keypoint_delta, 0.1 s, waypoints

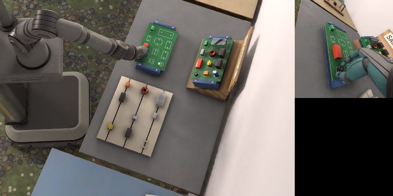R 43 1646 795, 2 100 1, 90 -3 43, 10, tips 12 25 104, 13 56 105, 5 38 52. Base. Camera 1687, 4 94 34, 100 -4 0

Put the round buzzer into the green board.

R500492500496501498504501502t500496500i500500500m500499504 B500500500
